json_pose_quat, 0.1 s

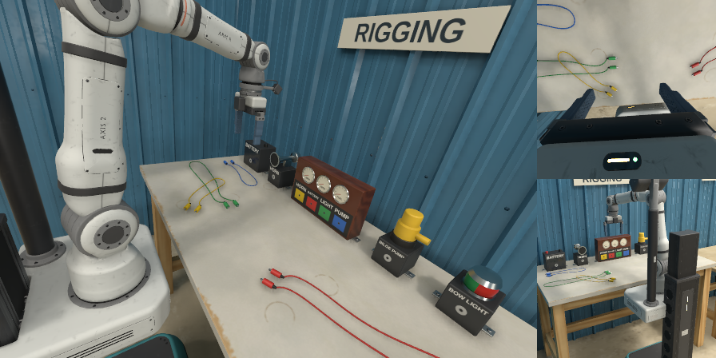R 462 120 295, 0 0 -100, 0 -100 0, 110. Base. Camera 81 -526 497, 55 72 -42, 82 -55 13
{"arm": {"position": [0.462, 0.120, 0.295], "rotation": [0.001, 1.000, 0.000, 0.000], "gripper": 0.110}, "base": [0.000, 0.000, 0.000]}

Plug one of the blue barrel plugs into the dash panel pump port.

{"arm": {"position": [0.462, 0.120, 0.276]}}
